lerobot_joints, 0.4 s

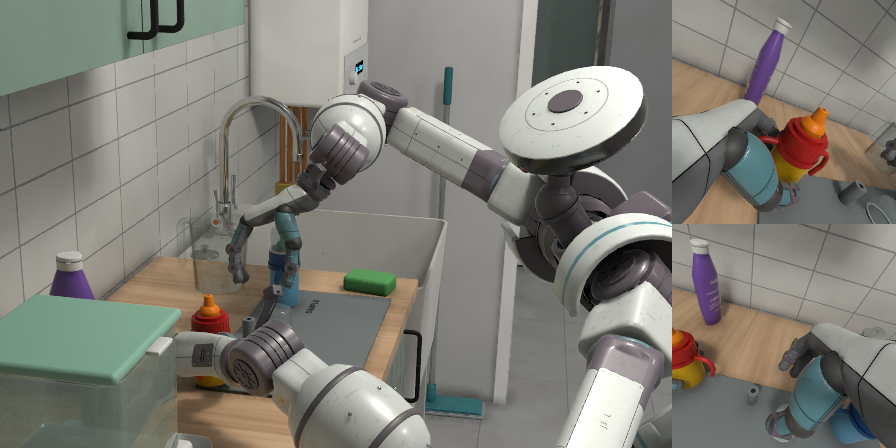R joints 151 43 -96 125 -107 83 -68, 680 -48 123, 7 28 -96, 92 -39 -5, 68, tips 21 14 153, 34 102 155, 9 102 154. L joints 83 55 -37 110 90 -48 52, 763 138 48, -10 -85 -52, -99 11 1, 50, tips 22 -22 153, 30 -92 155, 6 -93 154. Torso joints 274. Base. Camera 658 1563 712, -6 -95 -29, -100 6 2
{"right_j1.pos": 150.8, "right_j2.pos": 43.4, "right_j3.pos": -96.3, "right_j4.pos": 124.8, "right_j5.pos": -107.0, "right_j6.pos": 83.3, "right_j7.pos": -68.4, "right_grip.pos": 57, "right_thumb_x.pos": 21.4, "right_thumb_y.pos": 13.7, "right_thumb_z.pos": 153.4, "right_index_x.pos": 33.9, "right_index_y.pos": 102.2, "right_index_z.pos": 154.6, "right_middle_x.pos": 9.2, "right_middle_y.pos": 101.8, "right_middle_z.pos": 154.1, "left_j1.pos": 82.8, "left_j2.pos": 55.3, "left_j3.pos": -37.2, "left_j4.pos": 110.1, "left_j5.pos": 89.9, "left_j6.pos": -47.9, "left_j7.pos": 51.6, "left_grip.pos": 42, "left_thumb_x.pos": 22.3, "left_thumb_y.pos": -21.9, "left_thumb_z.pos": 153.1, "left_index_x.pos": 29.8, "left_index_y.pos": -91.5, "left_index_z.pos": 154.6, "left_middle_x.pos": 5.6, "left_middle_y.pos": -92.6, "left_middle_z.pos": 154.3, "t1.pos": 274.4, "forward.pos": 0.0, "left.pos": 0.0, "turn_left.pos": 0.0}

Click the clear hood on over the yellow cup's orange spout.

{"right_j1.pos": 146.2, "right_j2.pos": 56.8, "right_j3.pos": -95.7, "right_j4.pos": 131.3, "right_j5.pos": -110.7, "right_j6.pos": 70.2, "right_j7.pos": -83.6, "right_grip.pos": 58, "right_thumb_x.pos": 21.6, "right_thumb_y.pos": 13.7, "right_thumb_z.pos": 152.9, "right_index_x.pos": 33.8, "right_index_y.pos": 102.4, "right_index_z.pos": 154.6, "right_middle_x.pos": 9.2, "right_middle_y.pos": 102.0, "right_middle_z.pos": 154.1, "left_j1.pos": 82.7, "left_j2.pos": 55.4, "left_j3.pos": -37.2, "left_j4.pos": 110.0, "left_j5.pos": 90.0, "left_j6.pos": -47.9, "left_j7.pos": 51.4, "left_grip.pos": 30, "left_thumb_x.pos": 25.7, "left_thumb_y.pos": -55.6, "left_thumb_z.pos": 144.7, "left_index_x.pos": 29.4, "left_index_y.pos": -70.9, "left_index_z.pos": 149.8, "left_middle_x.pos": 6.3, "left_middle_y.pos": -80.2, "left_middle_z.pos": 151.6, "t1.pos": 274.9, "forward.pos": -0.1, "left.pos": 0.1, "turn_left.pos": 0.0}
